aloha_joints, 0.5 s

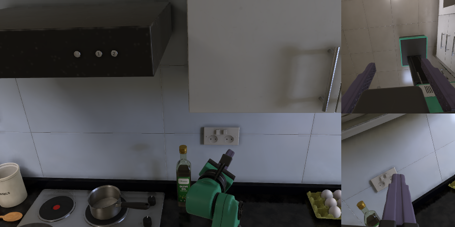R joints 55 -12 43 136 88 53 30, 231 -583 439, -36 -93 -6, -82 34 -45, 0. L joints 168 23 -133 70 153 -115 34, 386 198 513, 0 0 -100, 0 -100 0, 80. Torso joints 857. Camera 315 162 941, 10 -89 -44, -99 -9 -4
[2.933, 0.399, -2.328, 1.228, 2.669, -2.013, 0.587, 1.00, 0.951, -0.217, 0.758, 2.371, 1.541, 0.923, 0.526, 0.00, 0.857]

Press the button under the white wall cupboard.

[2.933, 0.399, -2.329, 1.231, 2.669, -2.011, 0.588, 1.00, 0.687, -0.116, 0.874, 2.379, 1.913, 0.650, 0.419, 0.00, 0.857]
